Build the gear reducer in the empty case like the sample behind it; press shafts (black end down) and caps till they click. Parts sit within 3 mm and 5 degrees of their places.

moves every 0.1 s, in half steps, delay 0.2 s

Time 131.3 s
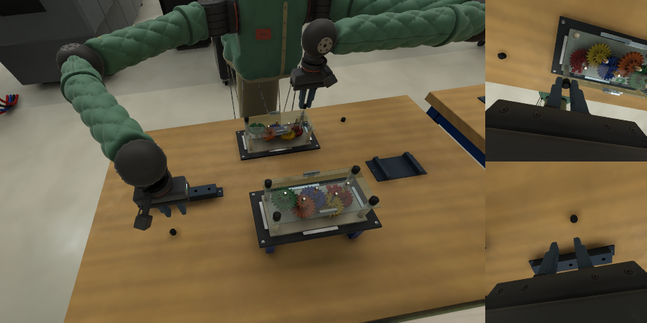C552 R447635308500600501401500485029e375580411 L546621401500600500401500485015e669569431

R497504494
hold
hold
R503496503
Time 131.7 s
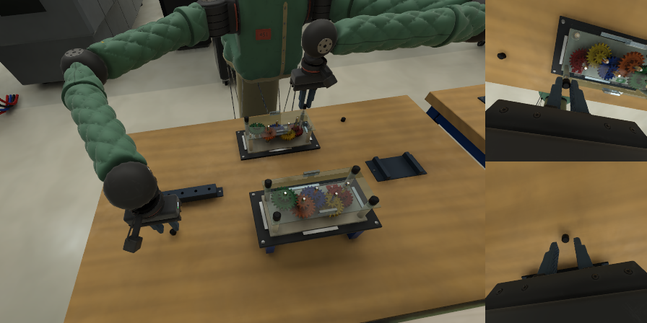C552 R445639303500600500401500485029e375581410 L546621401500600500401500485015e669569431

hold
R503496503
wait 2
R503510503 L501506501
R503524503 L500516500
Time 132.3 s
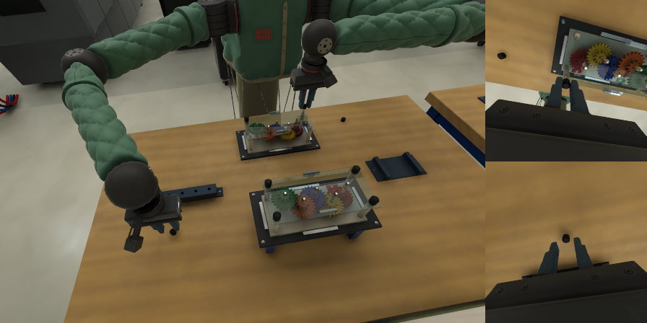C552 R445639303500600500401500485029e376581410 L546621401500600500401500485015e669569431

R503532503 L500524500
R501526501500500500471 L501524501
R500516503 L503524503
L501522504
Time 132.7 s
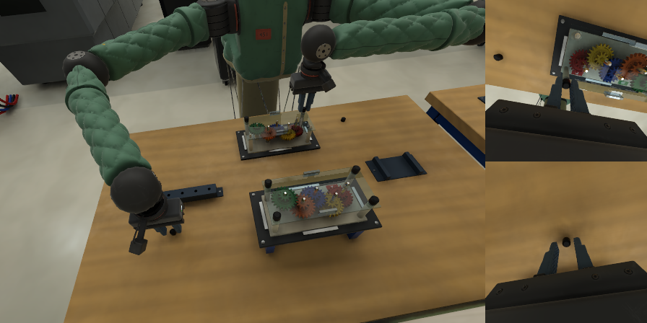C552 R445645303500600500401500485021e376584410 L546625400500600500401500485015e669572431

L503524503
L501518501
hold
hold
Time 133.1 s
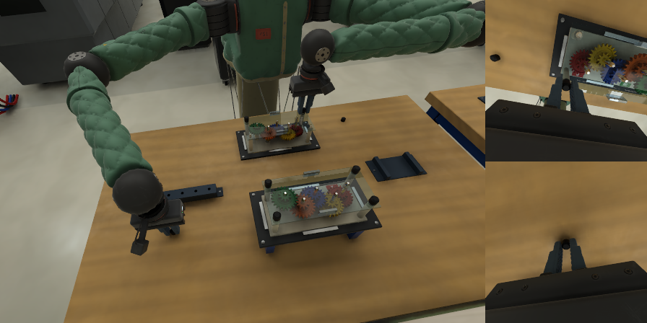C552 R445645304500600500401500485015e376584410 L546627401500600500401500485015e669573431

hold
hold
R501500501 L501504501
L501496501500500500510
L501494501
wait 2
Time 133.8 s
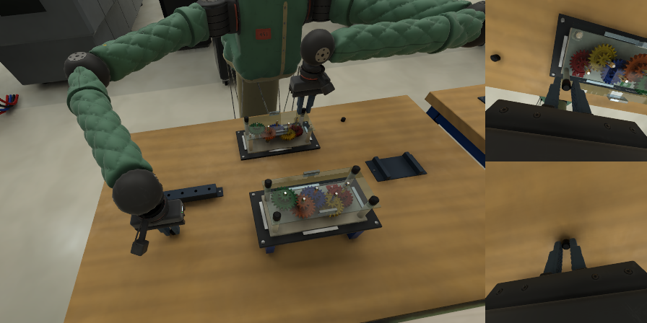C552 R445645303500600500401500485015e376584410 L546627400500600500401500485025e668573431

hold
L501486501
L501478501
L500474503
L501478504
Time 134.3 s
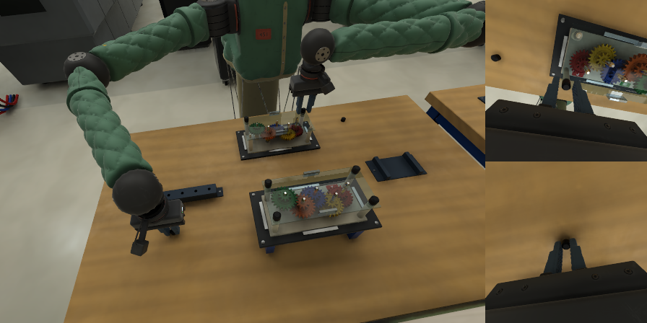C552 R445645303500600500401500485015e376584410 L546625400500600500401500485025e668572431

L503484503
hold
hold
L501498501500500500475
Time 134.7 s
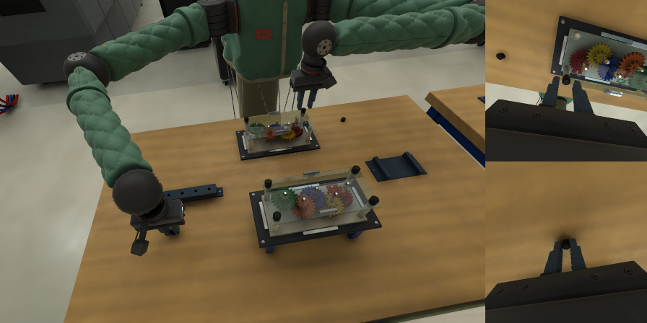C552 R445645303500600500401500485015e376584410 L546622401500600500401500485025e668571431

hold
hold
hold
L500498503
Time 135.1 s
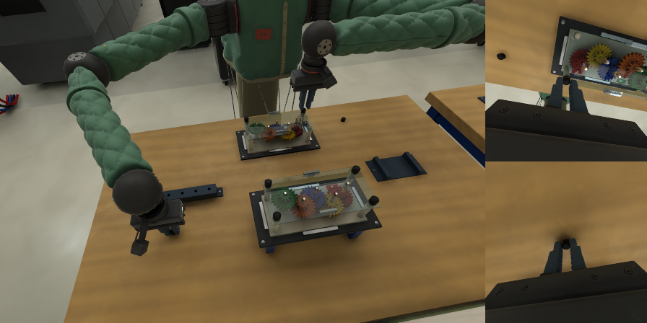C552 R445645303500600500401500485015e376584410 L546622400500600500401500485000e668571431

L500506503e500504497
L500514503
L503518503
L503522503
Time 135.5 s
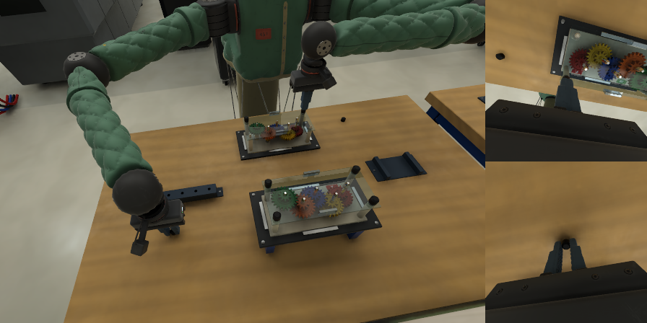C552 R445645303500600500401500485015e376584410 L546623400500600500401500485000e668570431

L503530503
L503534503
hold
hold
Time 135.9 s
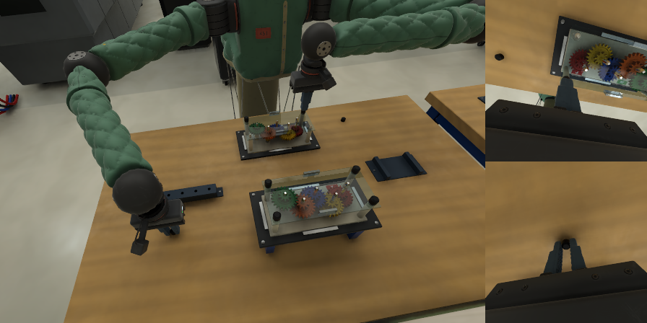C552 R445645304500600500401500485015e376584410 L546623401500600499401500485000e669571431

L503518503
R503496500 L503498503
R503478503 L504476504
R508456511 L514458506500498500529
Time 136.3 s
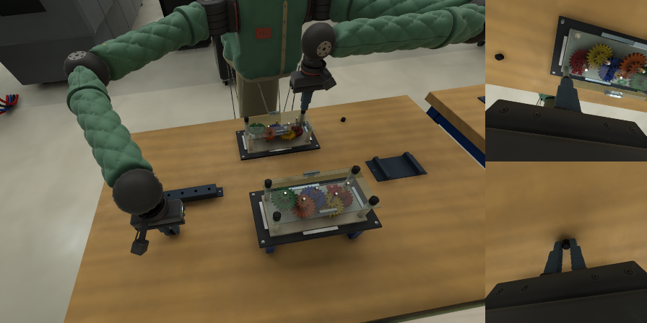C552 R445645304500600500401500485015e376584410 L546623400500600500401500485000e668571431

R525436537e500480500 L547462516
R545432563e497478503 L582486526
R560440578e496482504 L604514529
R566456581e499492501 L606534525
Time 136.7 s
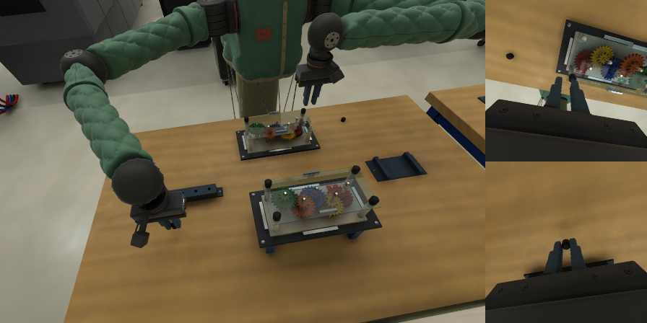C552 R450636309500600500401500485015e374580412 L555618402500600500401500484029e676569438

R567470583e501492501 L602544521
R566476584 L599550521e570538583
R566472587 L596554521
R566466587 L583552519
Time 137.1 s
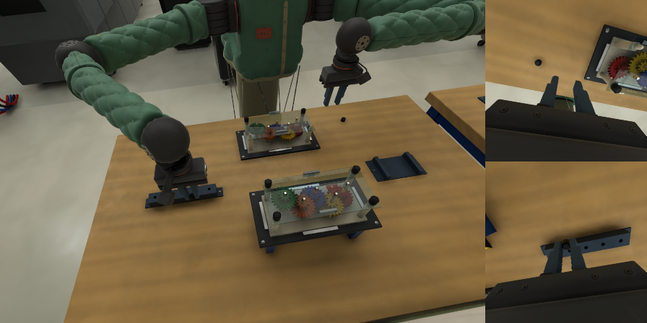C552 R463629326500600499401500485015e371577414 L576627407500600500401500484029e692576456

R566474587 L558558516
R567472583 L532544507
R566474581 L513526504
R566476584
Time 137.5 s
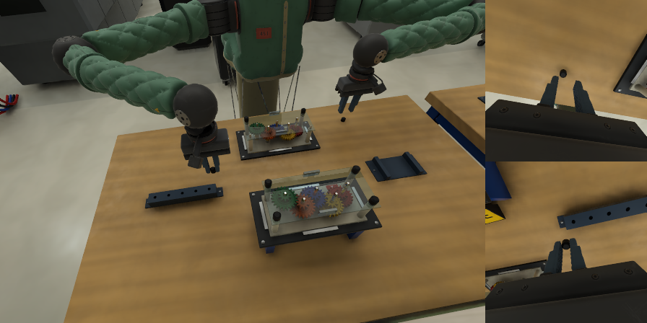C552 R476623344500600499401500485015e371575415 L589637410500600500401500485029e701582467

R566476587
R567478588
R567486586e527488476
R564494580
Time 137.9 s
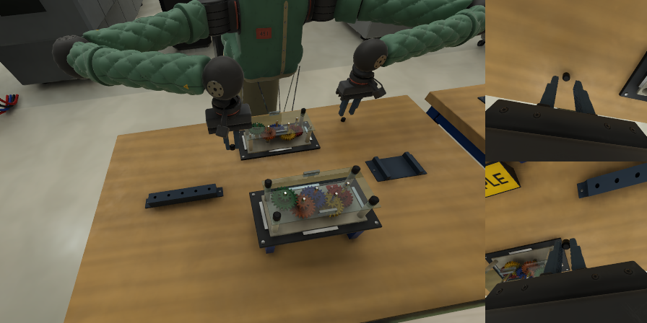C552 R490619361500600499401500485015e375573412 L589639410500600500401500484029e701582468

R547508560
R528518537
R511516520
L499498501
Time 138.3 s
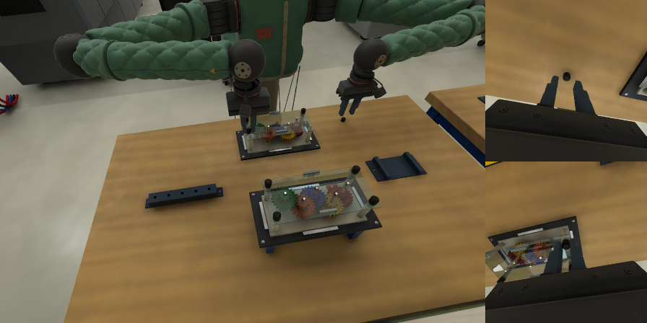C552 R500620373500600500401500485015e379572408 L589639410500600500401500484029e701582468

R500498503
hold
R501498501 L500500503
R500506500 L501514501
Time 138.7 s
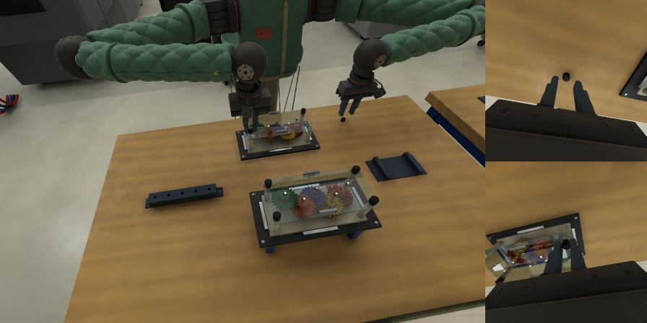C552 R500621374500600500401500485015e379572408 L589639410500600500401500484029e701582468

R497514500 L500528500
R497520500 L499532501
R499522501 L499528501500502500471e499512493
R501522501 L500516503
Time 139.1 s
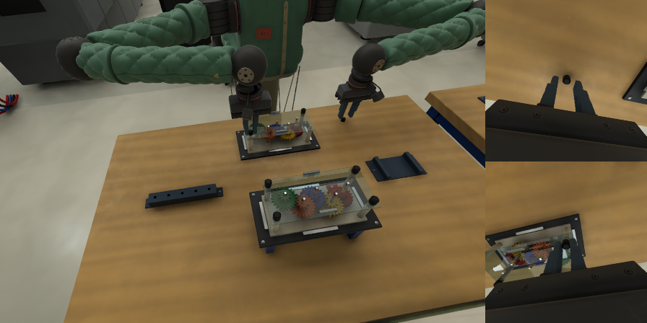C552 R500624374500600500401500485015e379574408 L589644410500600500401500485029e701585468

R501522501
R501524501
hold
hold
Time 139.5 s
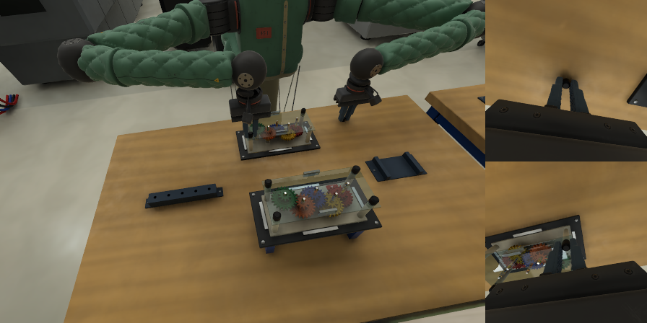C552 R500627374500600500401500485015e379575408 L589645410500600500401500485015e701585468

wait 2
R501502501
R501498501500500500510
R501496501
R500496503
R500496503
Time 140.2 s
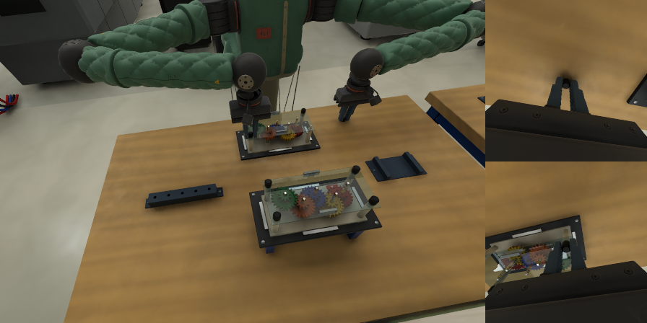C552 R500627374500600500401500485025e379575408 L589645410500600500401500485015e701585468

R500494503
R500486503
R500476503
R500472503
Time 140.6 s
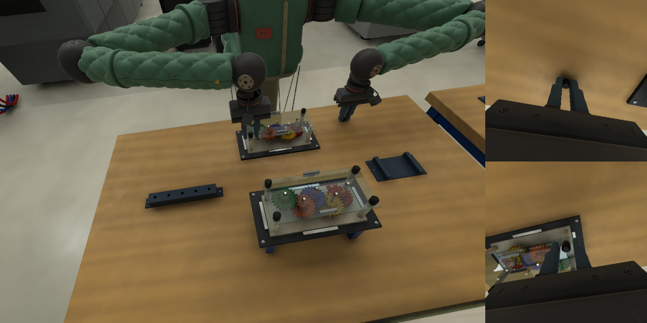C552 R500625374500600500401500485025e379575408 L589645410500600500401500485015e701585468

R501474501
R501484501
hold
hold
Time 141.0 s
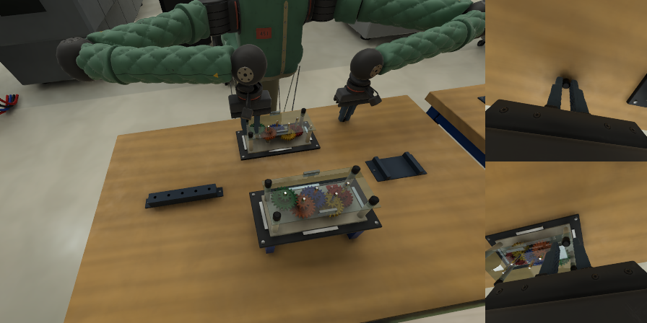C552 R500622374500600500401500485025e379573408 L589645410500600500401500485015e701585468

R499496501500500500475
Re503496497
hold
hold
hold
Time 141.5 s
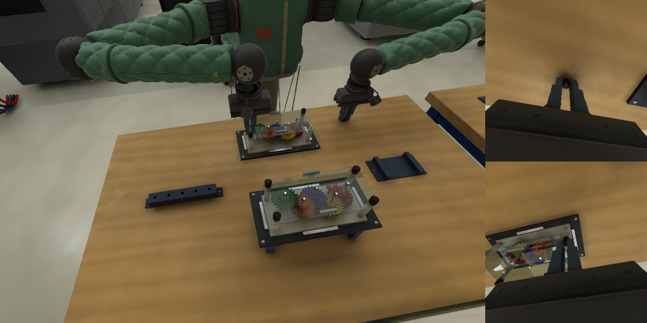C552 R500621374500600500401500485000e379572408 L589645410500600500401500485015e701585468

hold
R500502503
R501510504
R501516504
R500518503
R500524503
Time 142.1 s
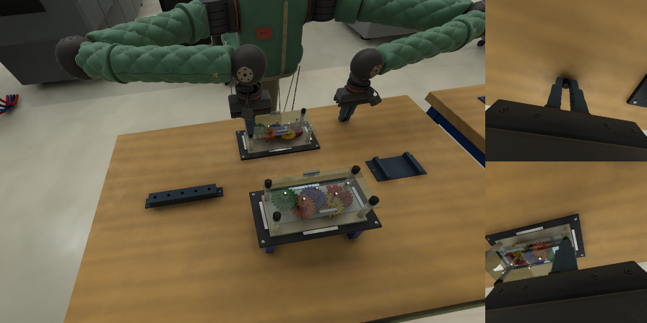C552 R500623374500600500401500485000e379573408 L589645410500600500401500485015e701585468

R500532503500500500500
R500532503
R500534503
hold
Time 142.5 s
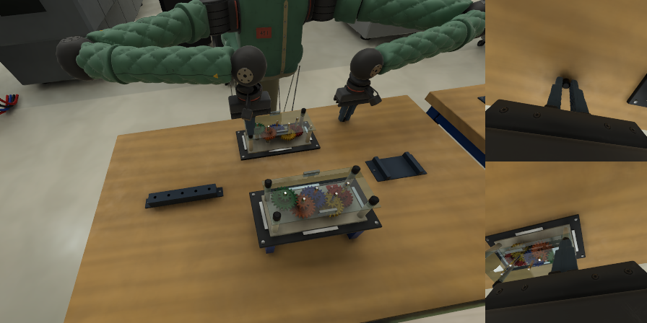C552 R500623374500600499401500485000e379573408 L589645410500600500401500485015e701585467

hold
R500516503
R500498503 L499496499
R497476503 L497476497
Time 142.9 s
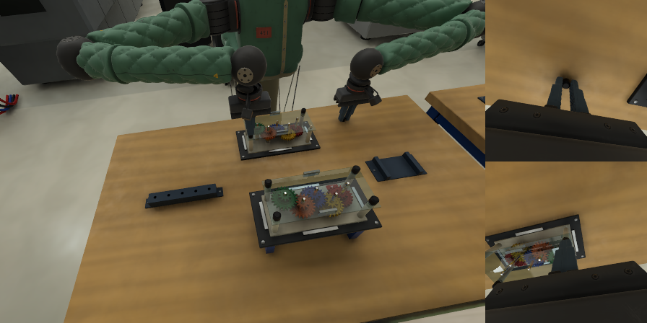C552 R500623374500600499401500485000e379574408 L589645410500600500401500485015e701585467

R487456504500500500540 L490452496
R459438507500500500540e476476524 L465430481
R432432508499500499540 L440426464
R411436506499500499537 L418434448e434466407
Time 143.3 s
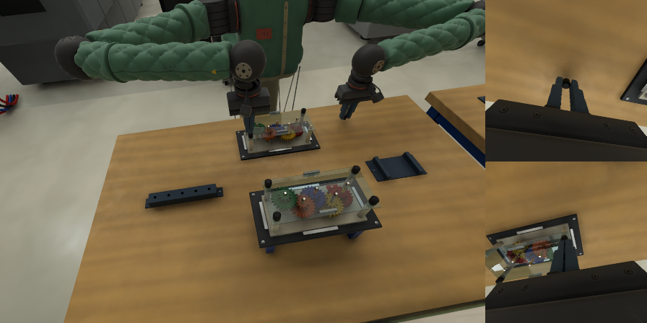C552 R497616374500600500401500485023e376571411 L587638408500600500401500485015e699582464

R411448503500500500500 L410448440
R429464502 L409456435
R453478504 L413458437
R477488505 L413460437e415482416
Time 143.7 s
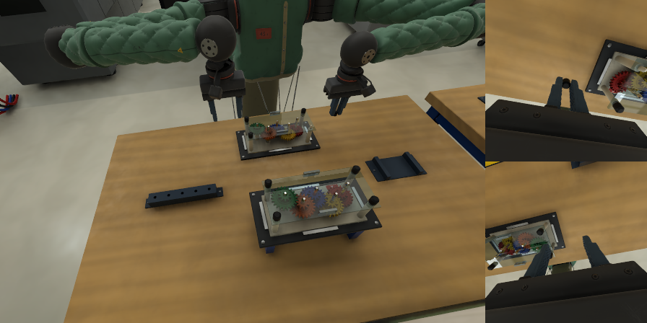C552 R479605374501600500401500485060e365569422 L567626394500600501401501485015e685575446

L417466441e414480424
L434482456
L454498470
R503496503 L478504486
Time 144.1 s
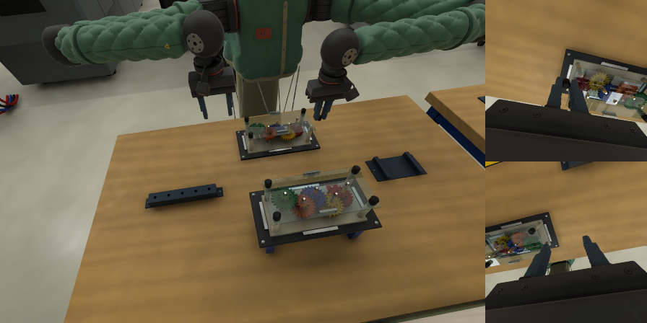C552 R477605374500600500401500485060e363569424 L551621383500600501401501485015e669571431

hold
hold
hold
hold
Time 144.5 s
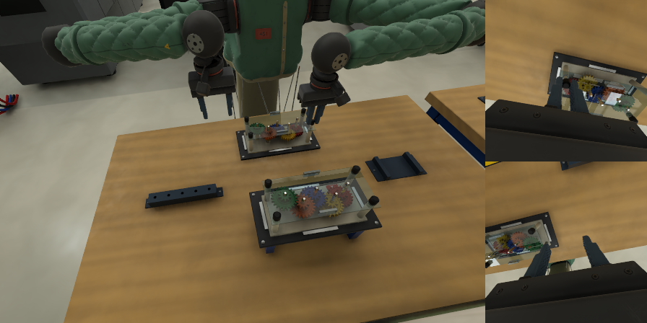C552 R477604375500600500401500485060e363569424 L549621381500600500401500485015e666571429

hold
R501498501
R501498501
R501498501
hold
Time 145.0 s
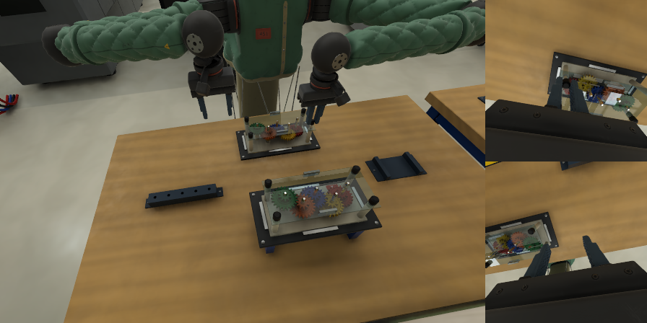C552 R477605374500600500401500485060e363569424 L549621381500600500401500485015e666571429

hold
L501506501
L503514500
L503520500
L503522500
L501524501
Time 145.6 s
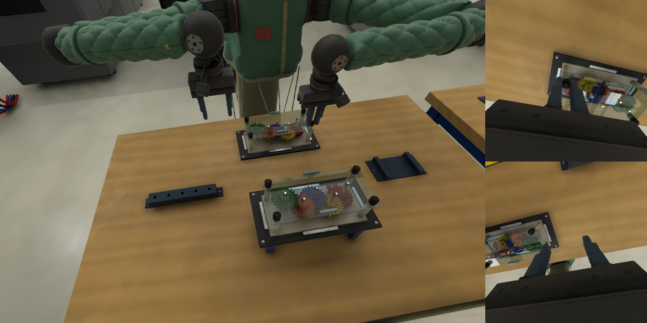C552 R477605374500600500401500485060e363570424 L549623381500600500401500485015e666573429

L501524501
L503524503
L503520503
hold
